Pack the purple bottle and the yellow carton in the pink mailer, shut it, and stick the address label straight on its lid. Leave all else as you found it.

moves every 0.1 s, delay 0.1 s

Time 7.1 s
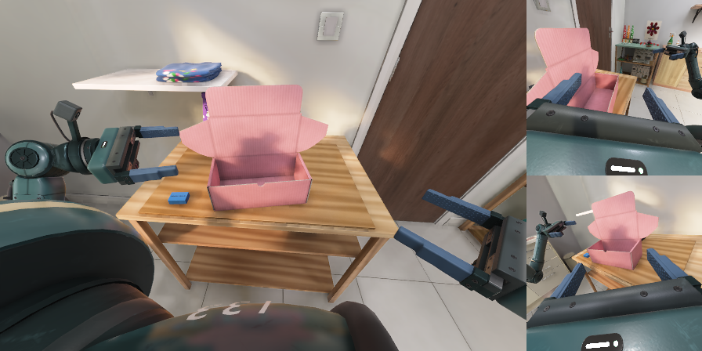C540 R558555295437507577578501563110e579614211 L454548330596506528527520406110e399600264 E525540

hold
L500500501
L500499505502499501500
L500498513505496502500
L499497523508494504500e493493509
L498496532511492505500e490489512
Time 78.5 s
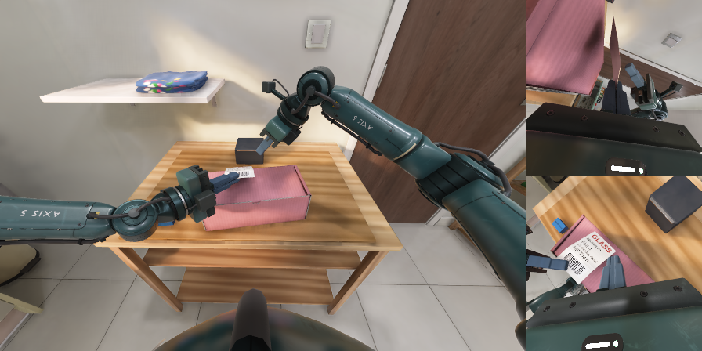C539 R497563358449582527547500588000e583551309 L483571336571510570498401517000e378536276 E497539

L501519499
L501516500
L501509500
hold
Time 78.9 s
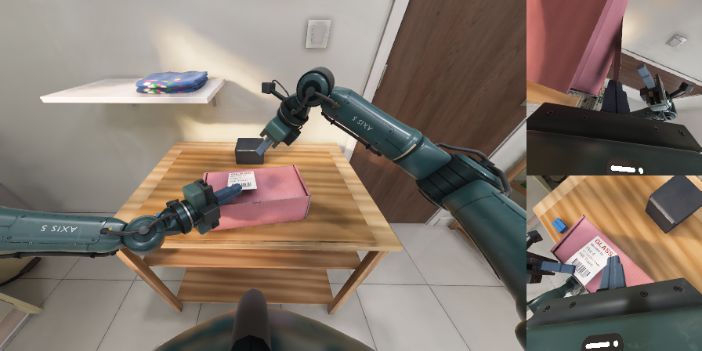C539 R497563358449582527547500588000e583551309 L484578335571510570498401517000e379542278 E497539

hold
R495504499 L500504500
R489509498 L500508500
R483516497
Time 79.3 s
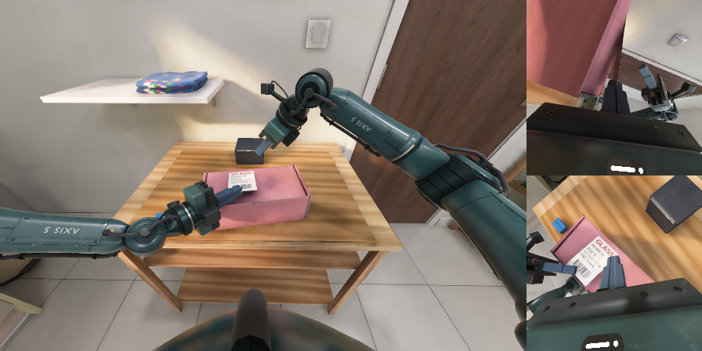C539 R495565358449582527547500589000e582552310 L484580335571510570498401517000e379544278 E497539

R479519497 L500502500
R476521496
R476521497
R479521497
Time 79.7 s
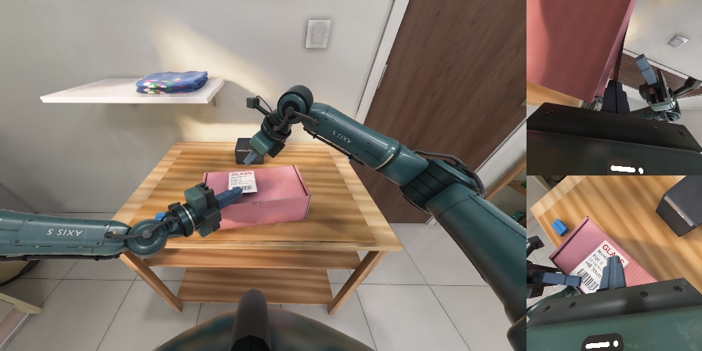C539 R487572357450582527547500588000e578555310 L484581335571510570498401517000e379544278 E497539

R483519497
R490516498
R496514499
R500512500
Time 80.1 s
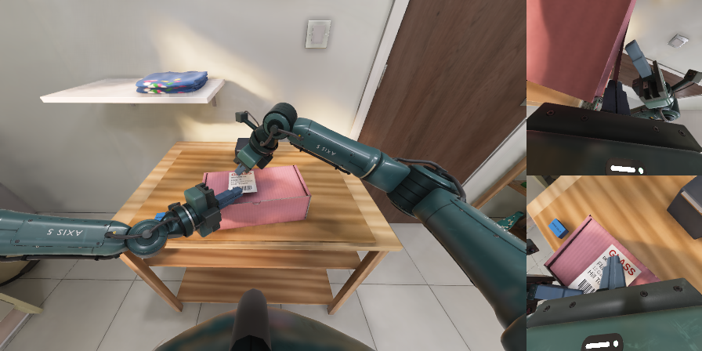C539 R481580356450582527547500588000e573559311 L484581335571510570498401517000e379544278 E497539

R500511500
R500508500
hold
R500508500
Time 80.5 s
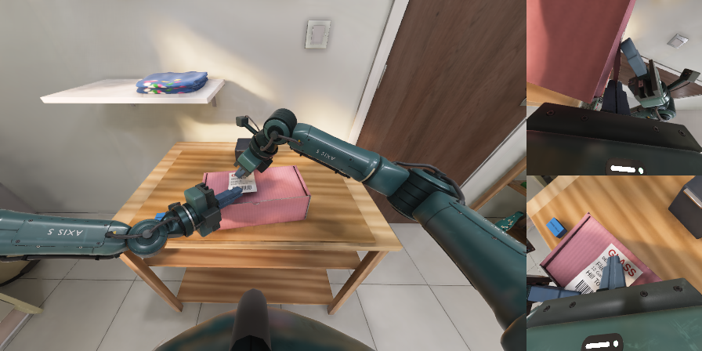C539 R481582356449582527547500588000e574560311 L484581336571510570498401517000e379544279 E497539

hold
L500500499499500500520
L500498499
L500496500
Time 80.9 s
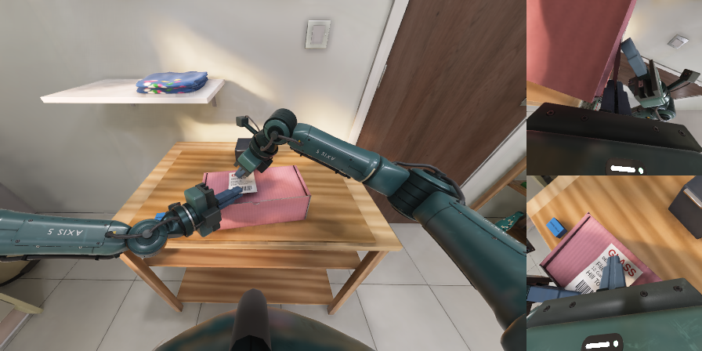C539 R481582356449581527547500588000e574560311 L484581336571511570498402518007e379544279 E497539

L500497500
L499498498500500500500
L497499493
L495499487500500500530
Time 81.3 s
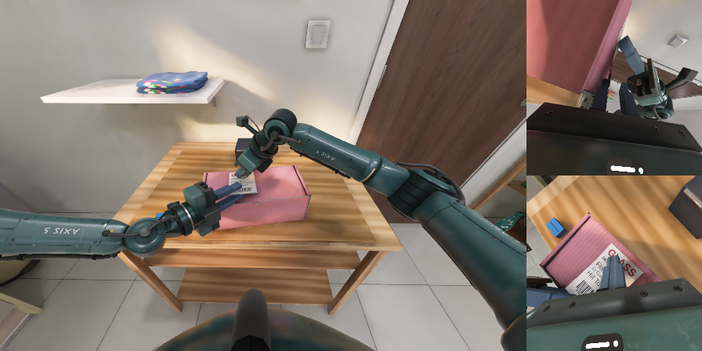C539 R481582356449581527547500588000e574560311 L484579334571511570498402517020e378544278 E497539

L490498482e490497485
R500506500 L482495481
R500501500 L470488485
R501494497 L462483489
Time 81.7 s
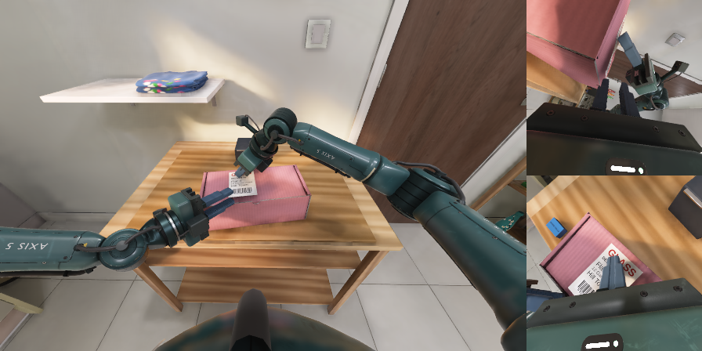C539 R481582356449582527547500588000e574560311 L478577327571511570498402517020e374542271 E497539

R502492486 L466484492
R503493476 L477489495
R503501478 L488495498
R502508487
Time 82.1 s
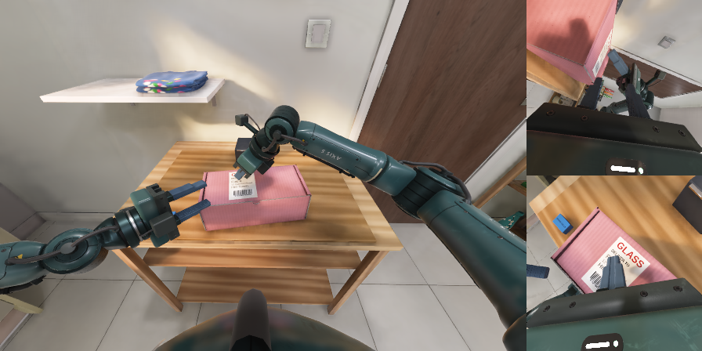C539 R482580349450582527547500588000e576560310 L465571324571511570498402517050e365542249 E497539

R501512494
R500512498
R500508500
hold
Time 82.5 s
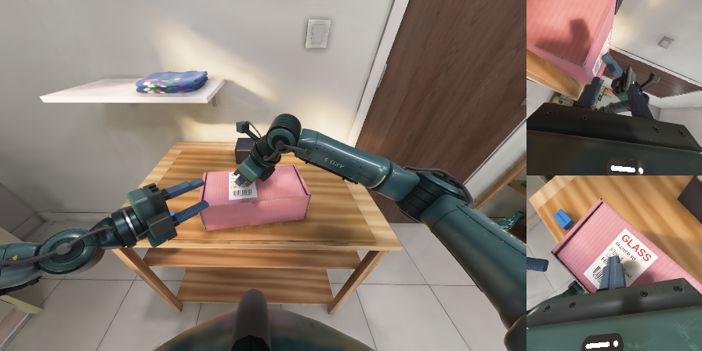C539 R482582348449581528547499588000e577561309 L465571324571511570498402517050e365542249 E497539

hold
R500507500
R500501499
R500494497
R501491486499500500500
R503492476
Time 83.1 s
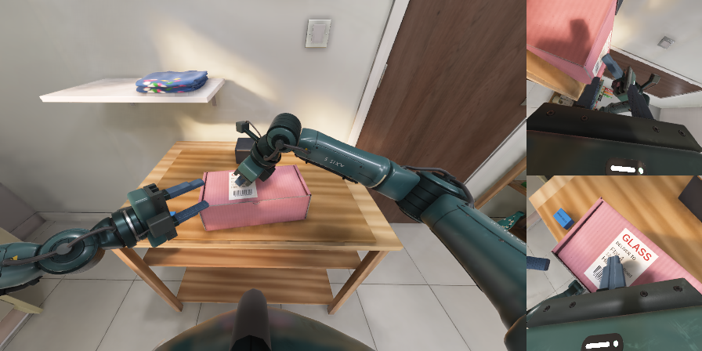C539 R482582347450582527547500588000e577561309 L465572324571511570498402517050e365542248 E497539

R504501477
R502508485
R500512493
R500512497
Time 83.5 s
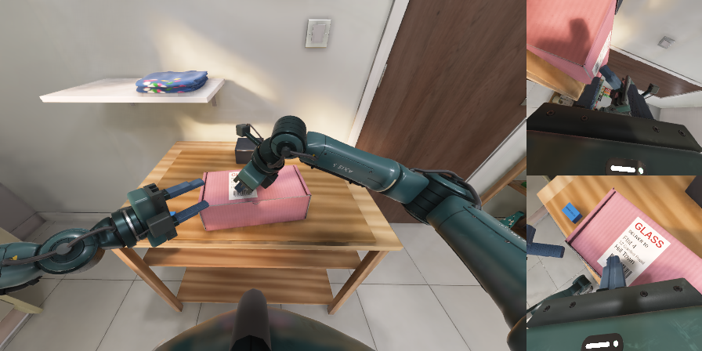C539 R483581338449582527547500588000e580561308 L465571324571511570498402517050e365542249 E497539

hold
R501507500
hold
hold
R500500500
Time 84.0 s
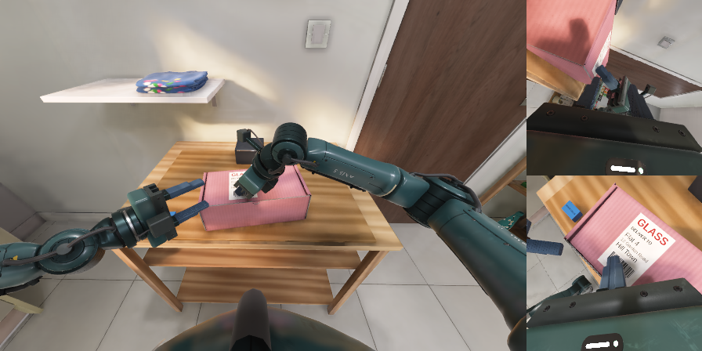C539 R483583338449581528547500588000e581563308 L465571324571511570498402517050e365542249 E497539

R501493500
R502483500
R505475499500500500540
R513473496500500500540
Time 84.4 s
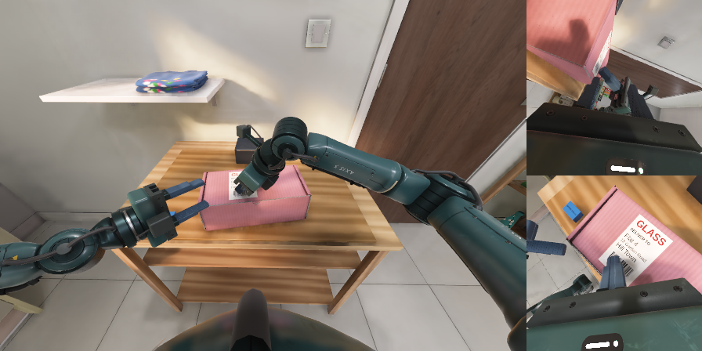C539 R483579338449582527547500588000e580561308 L465571324571511570498402517050e365542249 E497539

R524472493500500500540
R533471489500500500539
R538470488
R539471487
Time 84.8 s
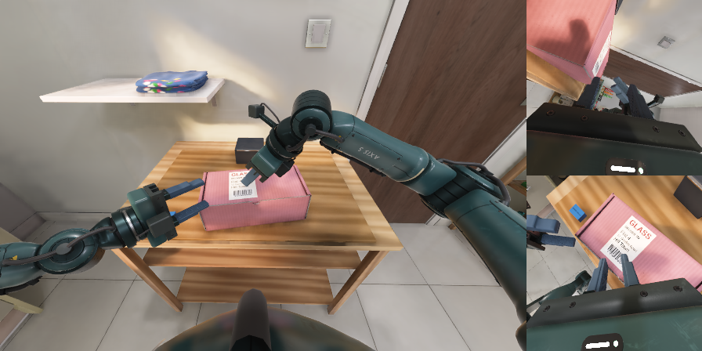C539 R492568335449582527547500588029e587555307 L465571324571511570498402517050e365542249 E497539

R537472488
R528479490
R518486494
R509494497
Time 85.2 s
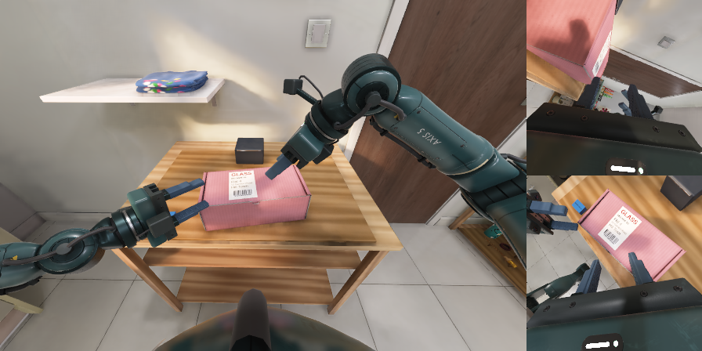C539 R508556329449582527547500588050e600550301 L465571324571511570498402517050e365542249 E497539

hold
hold
hold
L500494504
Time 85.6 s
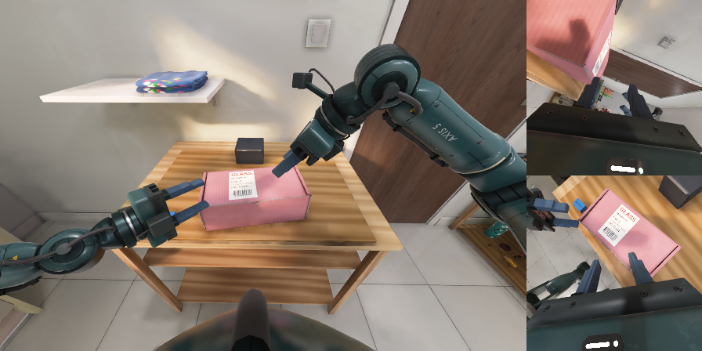C539 R509555328449582527547500588050e600550300 L465571324571511570498402517050e365542249 E497539

L499488509
L498479517
L497471523
L497465526
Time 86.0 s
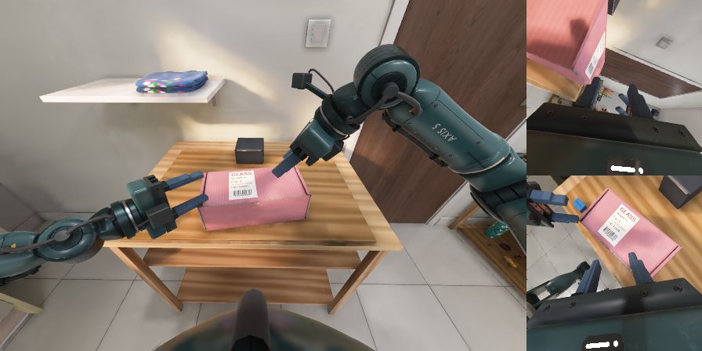C539 R509555329449582527547500588050e600550300 L465567328571511570498402517050e366540250 E497539

L497466525
L497474519500499500500
L498484512
L499492506
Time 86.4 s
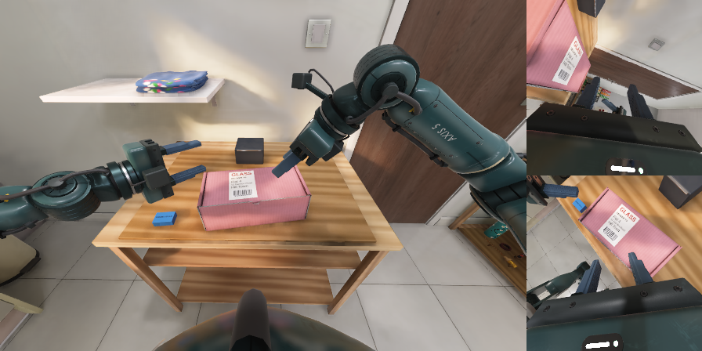C539 R509555328449582527547500588050e600550300 L464553338571511570498402517050e367533253 E497539

hold
L500500500
hold
hold
